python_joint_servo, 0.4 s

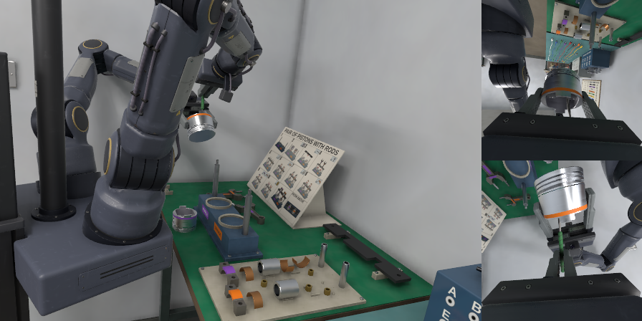R joints -68 -11 -45 118 26 46 -62, 351 -36 407, 22 81 -55, -93 34 12, 7. L joints 37 45 73 119 16 36 93, 317 -67 328, -24 -92 -31, 97 -25 0, 72. Torso joints 550. Base. Camera -284 -789 484, 71 66 -25, 70 -71 10
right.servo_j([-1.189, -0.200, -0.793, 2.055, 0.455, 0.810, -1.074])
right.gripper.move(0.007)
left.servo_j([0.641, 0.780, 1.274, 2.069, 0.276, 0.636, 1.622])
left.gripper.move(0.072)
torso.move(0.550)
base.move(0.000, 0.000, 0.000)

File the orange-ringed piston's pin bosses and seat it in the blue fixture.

right.servo_j([-1.200, -0.233, -0.680, 2.011, 0.356, 0.828, -0.996])
right.gripper.move(0.000)
left.servo_j([0.644, 0.781, 1.277, 2.071, 0.277, 0.638, 1.620])
left.gripper.move(0.063)
